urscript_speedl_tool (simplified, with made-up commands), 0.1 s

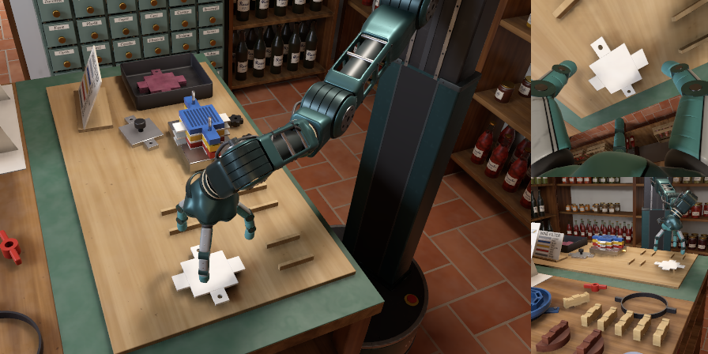R -57 741 660, 0 100 0, 81 0 -59, 134, tips 0 -76 153, 65 37 153, -65 38 153. Base. Camera 856, 4 65 76, 100 -6 0

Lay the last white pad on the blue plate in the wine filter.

speedl(in_tool([-0.001, 0.000, 0.081, 0.00, 0.00, 0.00]), a=5)
rq_move(25)
set_thumb([0.000, 0.000, 0.000])
set_index([0.000, 0.000, 0.000])
set_middle([0.000, 0.000, 0.000])
set_base([0.000, 0.000, 0.00])
